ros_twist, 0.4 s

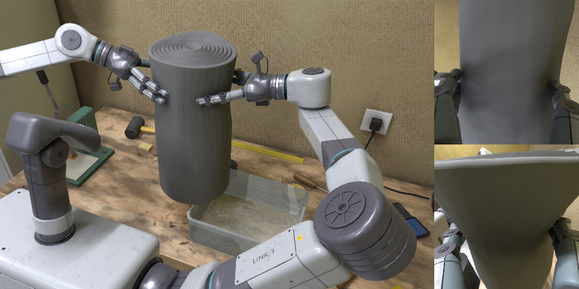R 508 -130 474, -2 98 -21, 100 2 -1, 126, tips 0 -75 146, 12 72 147, -12 74 147. L 489 -15 475, 26 -89 -38, 96 28 0, 126, tips 0 74 146, 12 -74 146, -12 -74 147. Camera -215 -423 895, 74 29 -61, 37 -93 2

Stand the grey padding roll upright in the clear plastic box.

right_twist: {linear: {x: -0.007, y: -0.232, z: -0.002}, angular: {x: 0.01, y: 0.00, z: -0.13}}
right_gripper: {position: 0.116}
right_thumb: {thumb_x: 0.000, thumb_y: 0.000, thumb_z: 0.000}
right_index: {index_x: 0.000, index_y: 0.000, index_z: 0.000}
right_middle: {middle_x: 0.000, middle_y: 0.000, middle_z: 0.000}
left_twist: {linear: {x: 0.007, y: -0.228, z: -0.005}, angular: {x: 0.00, y: 0.00, z: -0.14}}
left_gripper: {position: 0.116}
left_thumb: {thumb_x: 0.000, thumb_y: 0.003, thumb_z: -0.001}
left_index: {index_x: 0.000, index_y: 0.000, index_z: 0.000}
left_middle: {middle_x: 0.000, middle_y: 0.000, middle_z: 0.000}
